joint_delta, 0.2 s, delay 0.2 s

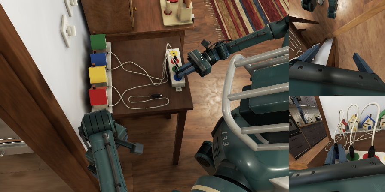R joints 70 89 -104 118 23 34 -139, 400 -232 818, 51 86 -8, 86 -51 0, 12. L joints -18 134 40 110 134 -88 42, 369 253 1006, 0 0 -100, 0 100 0, 110. Torso joints 226. Base. Camera 117 426 1769, 31 -44 -84, -85 -52 -4

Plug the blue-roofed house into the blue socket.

R487491493489515508472488 L499501500499500500500500 B500500500
